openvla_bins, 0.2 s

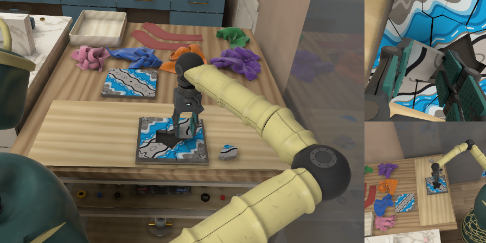R 8 22 1164, -6 79 61, -98 7 -19, 42. Base. Camera 1615, 6 -79 -60

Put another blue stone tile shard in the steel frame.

112 132 122 124 176 165 76 128 128 128
